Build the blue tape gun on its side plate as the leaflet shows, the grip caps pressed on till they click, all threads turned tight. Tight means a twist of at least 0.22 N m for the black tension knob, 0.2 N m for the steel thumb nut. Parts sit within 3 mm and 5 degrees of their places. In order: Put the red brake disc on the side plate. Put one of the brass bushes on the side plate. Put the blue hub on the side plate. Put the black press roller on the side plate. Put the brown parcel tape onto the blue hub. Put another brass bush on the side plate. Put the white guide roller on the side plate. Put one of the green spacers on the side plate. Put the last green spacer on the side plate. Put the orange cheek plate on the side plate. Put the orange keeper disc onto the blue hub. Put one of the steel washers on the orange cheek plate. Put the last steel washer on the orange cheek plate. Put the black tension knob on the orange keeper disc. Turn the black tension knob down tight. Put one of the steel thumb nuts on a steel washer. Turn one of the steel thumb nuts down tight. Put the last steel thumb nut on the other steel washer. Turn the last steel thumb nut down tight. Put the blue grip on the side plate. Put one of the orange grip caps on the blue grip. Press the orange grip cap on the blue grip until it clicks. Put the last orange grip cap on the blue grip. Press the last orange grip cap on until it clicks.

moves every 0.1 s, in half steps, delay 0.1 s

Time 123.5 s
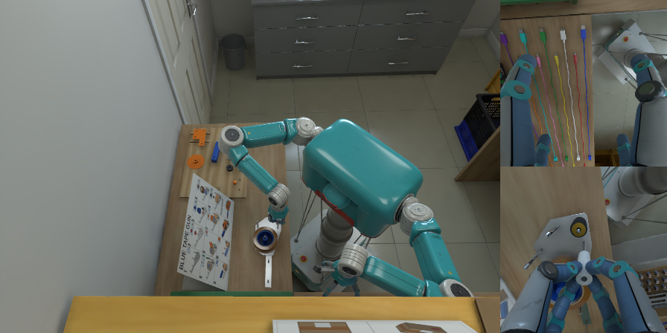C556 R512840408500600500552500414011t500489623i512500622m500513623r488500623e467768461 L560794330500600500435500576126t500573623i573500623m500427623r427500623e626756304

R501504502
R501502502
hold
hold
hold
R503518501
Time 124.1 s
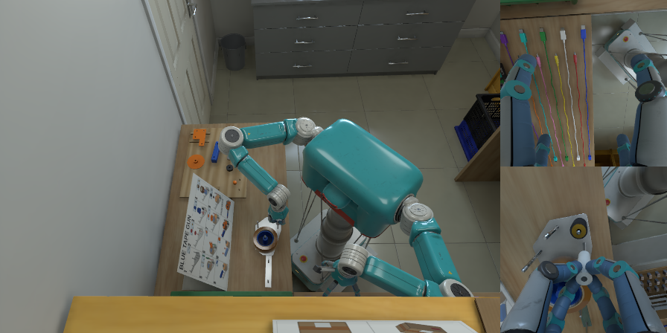C556 R512842408500600500552500414011t500489623i512500622m500513623r488500623e467769461 L560793330500600500435500576126t500573623i573500623m500427623r427500623e626756304

R503538501
R501546502
R501546502
R501540502
R501530502
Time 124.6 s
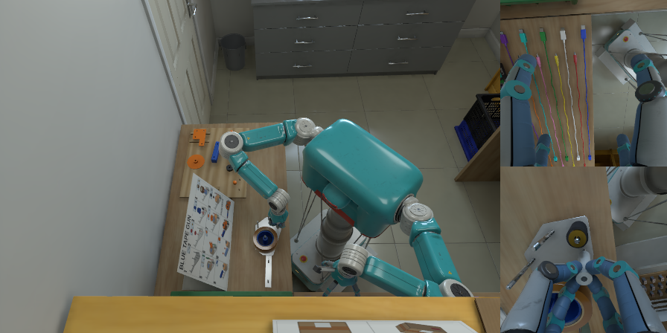C556 R512851408500600500552500415011t500489623i512500622m500513623r488500623e466775459 L560794330500600500435500576126t500573623i573500623m500427623r427500623e626756304

R501514502
hold
hold
R500498500500498500500t500507497i491500496m500489495r510500495
R500494500t500501500i499500500m500499500r501500500
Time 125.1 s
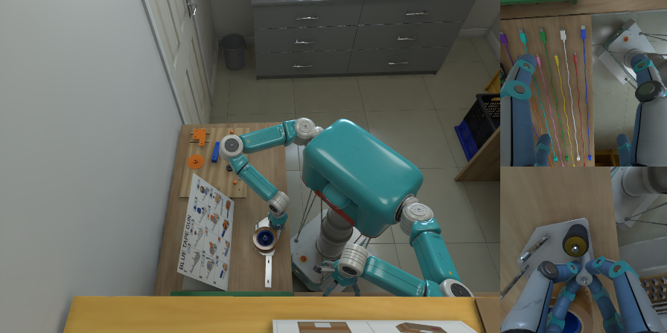C556 R512856408500600500552500414011t500489623i512500622m500513623r488500623e466778458 L560793330500600500435500576126t500573623i573500623m500427623r427500623e626756304

R500476500t500499500i501500500m500501500r499500500
R501454502t500498500i503500500m500503500r498500500
R495432512500502500500t500496499i503500499m500503499r497500499
R482422525t500493499i506500499m500505499r494500499
R462432549i505500500m500504499r495500500e491450582
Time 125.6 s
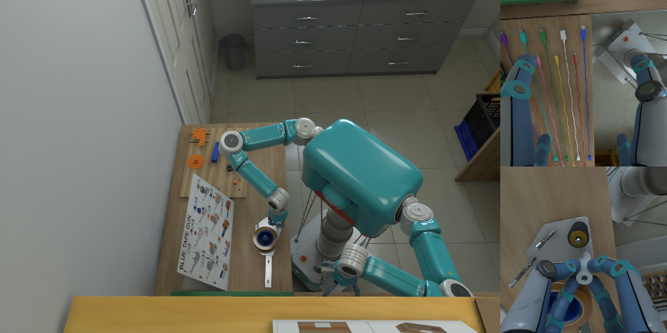C556 R511847409500600500552500415018t500486624i515500623m500517624r485500623e466772461 L560794330500600500435500576126t500573623i573500623m500427623r427500623e626756304

R447452571500502500500t500497500i503500501m500503500e491464608
R438474584m500501500e497478624
R434492589
R433502587
R431504588500502500500
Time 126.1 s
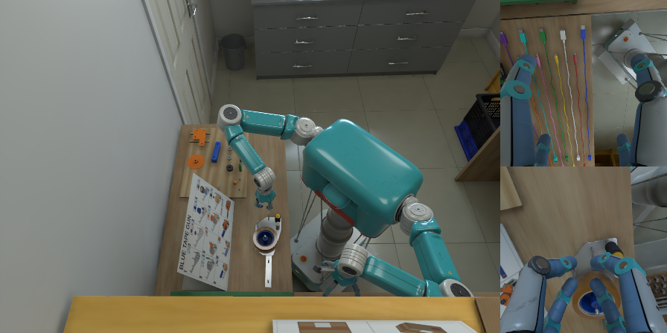C556 R497837427500600500551500414026t500480623i520500623m500520623r481500623e465764490 L560794330500600500435500576126t500573623i573500623m500427623r427500623e626756304

R437504592
R444504595
R450506598
R456506602500502500500
R467504605
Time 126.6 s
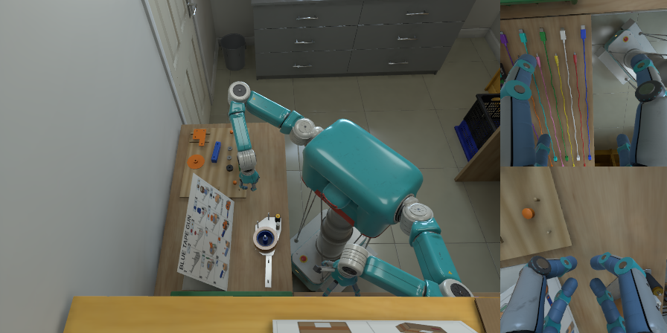C556 R480839452500600500550500414026t500481623i520500623m500520623r481500623e476764522 L560793330500600500435500576126t500573623i573500623m500427623r427500623e626756304

R473504609
R478504609
R480504608500502500500
R481506605e581492550
R483508597
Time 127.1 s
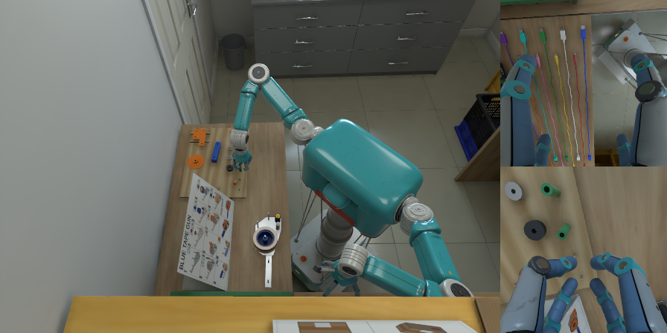C556 R472840482500600499549499413026t500481623i520500623m500520623r480500623e499760544 L560793330500600500435500576126t500573623i573500623m500427623r427500623e626756304

R485514580
R490520566
R493526542
R495528525
R498518510
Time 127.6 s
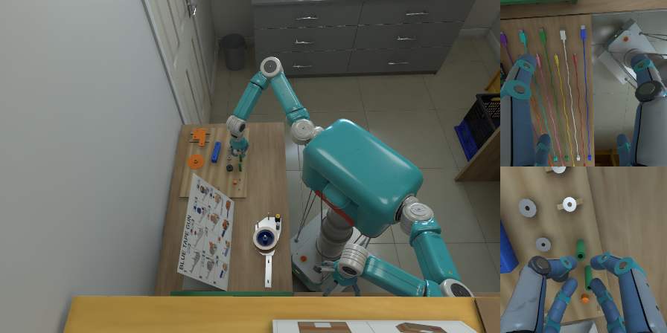C556 R468846502500600499549499413026t500481623i520500623m500520623r480500623e511759550 L560793330500600500435500576126t500573623i573500623m500427623r427500623e626756304

hold
R502498499500502500500
hold
hold
R501508502
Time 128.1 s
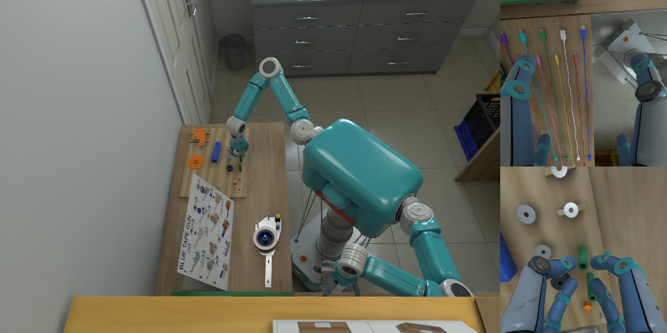C556 R468848503500600500548500412026t500481623i520500623m500520623r480500623e510758550 L560793330500600500435500576126t500573623i573500623m500427623r427500623e626756304

R499520503
R499524503
R500520500
R502510499
R501502502
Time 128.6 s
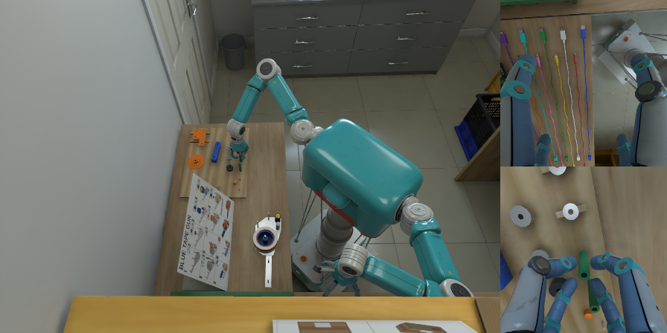C556 R468853503500600500548500412026t500481623i520500623m500520623r480500623e507759549 L560793330500600500435500576126t500573623i573500623m500427623r427500623e626756304

R501498502
hold
Rt500504500i495500500m500496500r504500500
Rt500505500m500495500r505500500
Rt500505500i494500500r505500500
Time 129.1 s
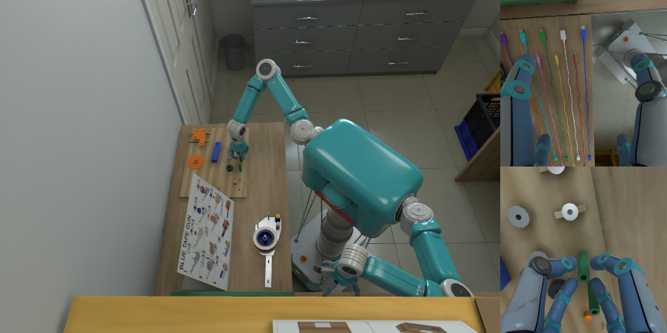C556 R468854503500600500548500412023t500482623i518500623m500519623r482500623e507759548 L560793330500600500435500576126t500573623i573500623m500427623r427500623e626756304

Rt500505500i494500500m500495500r506500500
Rt500505500i494500500m500495500r506500500
Rt500505500i494500500m500495500r506500500
Rt500505500i494500499m500495500r506500499
Rt500503498i494500497m500496498r505500497
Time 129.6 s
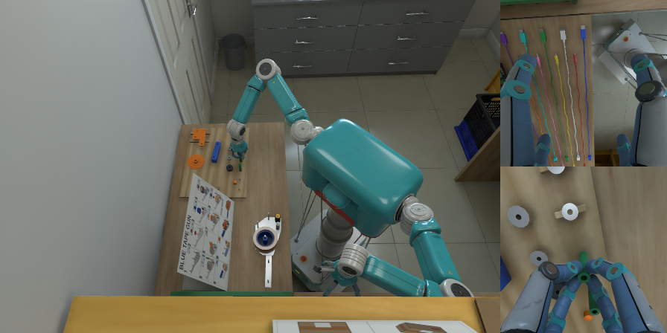C556 R468853503500600500548500412011t500489624i512500624m500513624r488500624e507759548 L560793330500600500435500576126t500573623i573500623m500427623r427500623e626756304

Rt500507495i487500492m500488493r513500492
Rt500512492i480500487m500482488r519500488
Rt500513492i479500487m500481488r521500487
R500498500500498500500
hold
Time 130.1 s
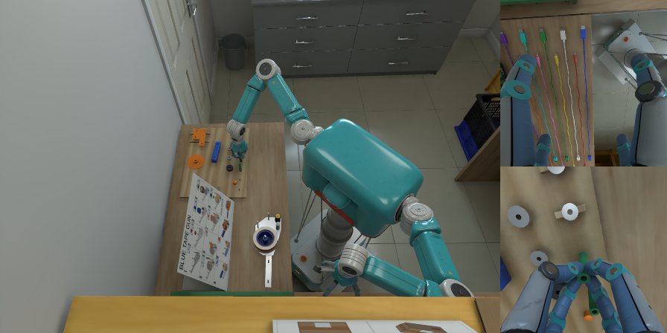C556 R468854503500600500548500412007t500490622i510500623m500511622r489500623e507759548 L560793330500600500435500576126t500573623i573500623m500427623r427500623e626756304

Rr520500488
R501494502500502500500
R501478502
R502458499e524502512
R503438492500496500500
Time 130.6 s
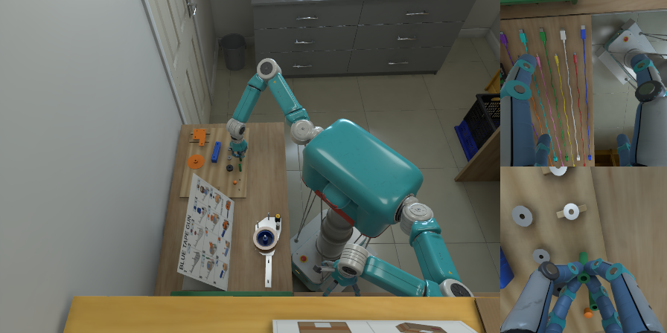C556 R468851503500600500548500412007t500490622i510500623m500511622r489500623e508759549 L560793330500600500435500576126t500573623i573500623m500427623r427500623e626756304

R504428482500490500500
R510436454500484500500
R517450425500480500500
R521468407500480500500
R523482402500480500500
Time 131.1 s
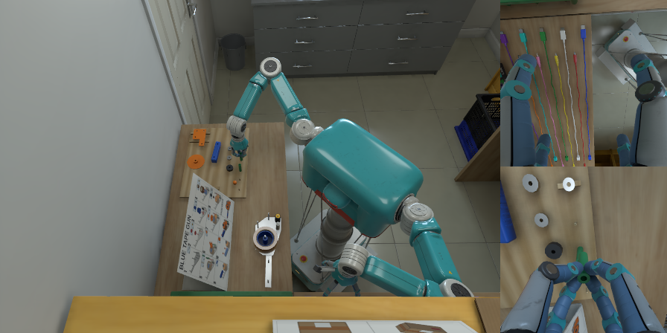C556 R471835491500600500559500419007t500490622i510500623m500511622r489500623e510759550 L560793330500600500435500576126t500573623i573500623m500427623r427500623e626756304

R522490400500480500500
R522492400500480500500
R525492401500480500500
R523490402500482500500
R522490400498482501500
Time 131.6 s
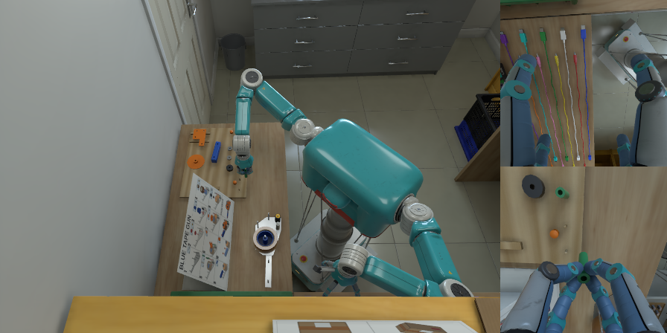C556 R477833464500600501573501432007t500490622i510500623m500511622r489500623e488761535 L560793330500600500435500576126t500573623i573500623m500427623r427500623e626756304

R522490400497480499500e433504402
R522490400499480498500e441500396
R522490400500480500500e448504392
R523492402500480500500e459504391
R523492402498480501500
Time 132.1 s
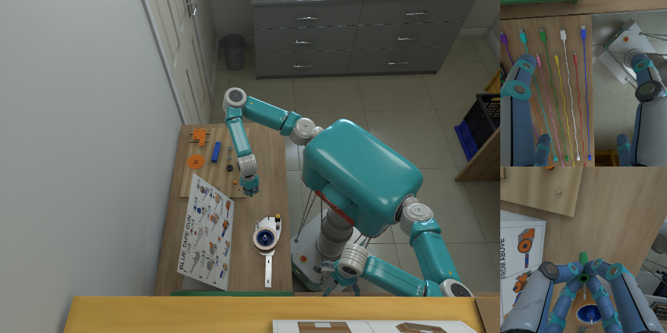C556 R483831436500600500584500446007t500490622i510500623m500511622r489500623e470763508 L560793330500600500435500576126t500573623i573500623m500427623r427500623e626756304

R521492407498482501500
R522496416498484501500
R517504430500486500500
R514512445500488500500
R510520463498490501500
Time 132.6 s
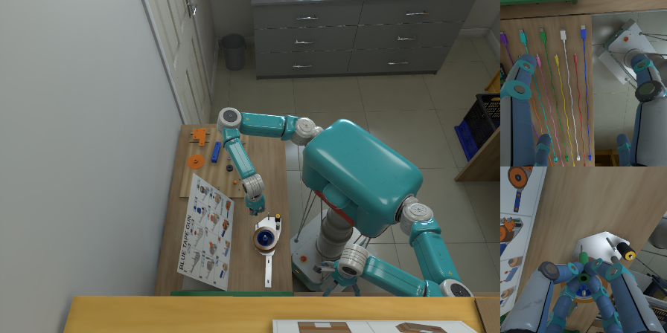C556 R488831413500600501592500460007t500490622i510500623m500511622r489500623e465765482 L560793330500600500435500576126t500573623i573500623m500427623r427500623e626756304

R506524481498492501500
R502514495
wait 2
R503498501
hold
R501500502
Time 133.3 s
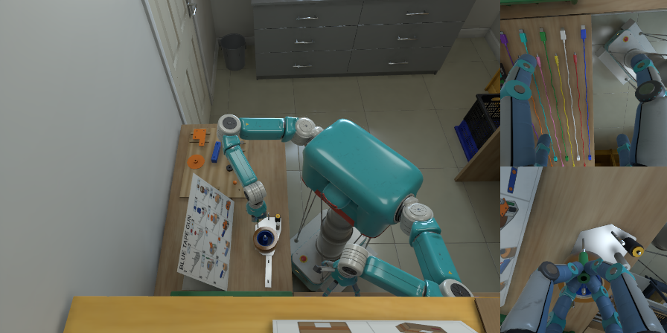C556 R489835409500600500593500464007t500490622i510500623m500511622r489500623e464768476 L560793330500600500435500576126t500573623i573500623m500427623r427500623e626756304

R501504502
R501506502
R501506502
R501504502
R501504502i480499487m500483490r520499488
